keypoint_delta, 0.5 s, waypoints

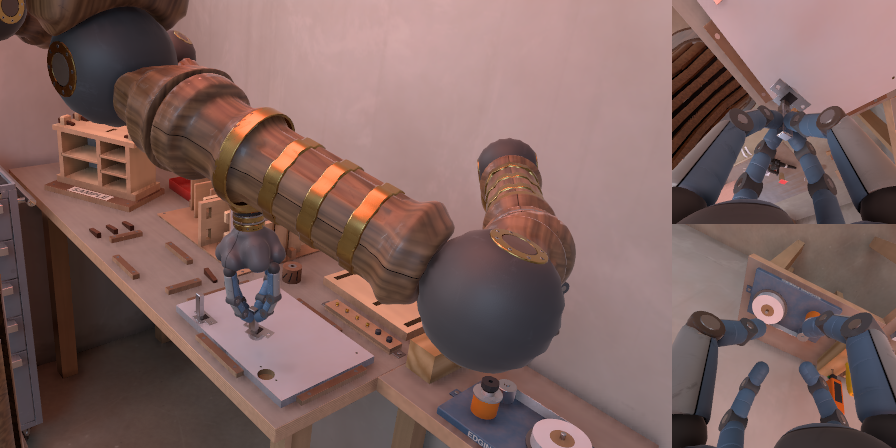R 345 530 842, 30 95 9, -33 1 94, 65, tips 0 -43 179, 43 0 179, 0 43 179, -43 0 179. L -95 685 1066, 9 99 -6, 58 0 82, 5, tips 0 13 177, 14 -1 178, 0 -12 178, -15 0 178. Base. Camera 822, 4 41 91, 99 -10 0

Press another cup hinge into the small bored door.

R500500500501500496498500504t500500500i500500500m500500500r500500500 L539535472481499461480494476t500461466i446500442m501554441r554499444 B500500500
